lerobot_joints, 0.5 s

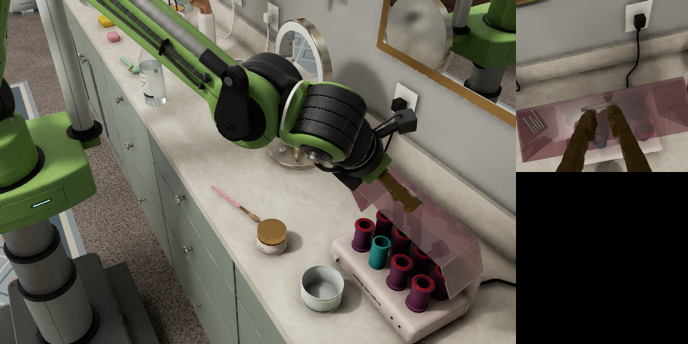R joints -33 33 119 35 68 -64, 700 607 240, 0 64 -76, 100 0 0, 14. Torso joints 284. Camera 1092 135 758, -68 36 -63, 48 88 -1
{"j1.pos": -33.3, "j2.pos": 33.1, "j3.pos": 118.8, "j4.pos": 35.5, "j5.pos": 68.3, "j6.pos": -64.1, "grip.pos": 15, "t1.pos": 284.5}

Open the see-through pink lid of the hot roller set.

{"j1.pos": -39.2, "j2.pos": 36.6, "j3.pos": 108.6, "j4.pos": 26.7, "j5.pos": 68.6, "j6.pos": -56.3, "grip.pos": 15, "t1.pos": 284.4}
